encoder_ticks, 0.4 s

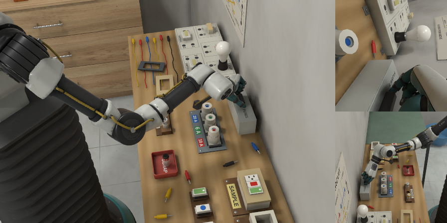R joints 23 29 74 44 -51 -74, 595 -451 98, 45 -40 -80, 66 75 0, 29, tips 15 16 124, 16 76 125, 7 44 69, -10 40 62, -21 40 56. Torso joints 423. Base. Camera -320 -1013 1093, 50 51 -70, 66 -74 -7
2313,2381,2893,2553,1464,1204,29,15,16,124,16,76,125,7,44,69,-10,40,62,-21,40,56,423,0,0,2048

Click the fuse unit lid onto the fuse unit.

2227,2452,3110,2538,1388,1359,14,16,36,121,17,56,121,7,44,65,-10,41,57,-21,40,52,423,0,0,2048
